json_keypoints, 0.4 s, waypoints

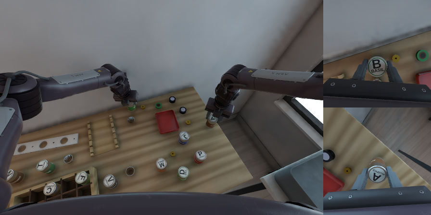R 521 -259 89, 0 0 -100, -42 -91 0, 44. L 635 171 75, 31 -1 -95, -4 -100 0, 45. Base. Head 0 55. Camera 131 -1 748, 57 0 -82, 0 -100 0
{"right": {"points": [521.1, -259.7, 208.6, 534.7, -230.0, 88.7, 507.6, -288.6, 88.5]}, "left": {"points": [598.6, 173.1, 188.8, 634.0, 139.3, 74.6, 636.9, 203.7, 74.6]}, "base": [0.0, 0.0, 0.000], "head": [-0.003, 0.958]}

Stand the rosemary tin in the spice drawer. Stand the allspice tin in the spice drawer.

{"right": {"points": [511.8, -239.4, 292.4, 523.2, -214.3, 172.4, 499.9, -263.6, 172.3]}, "left": {"points": [597.3, 173.1, 242.7, 633.7, 144.1, 128.8, 636.0, 198.7, 128.7]}, "base": [0.1, -0.2, 0.000], "head": [-0.004, 0.956]}
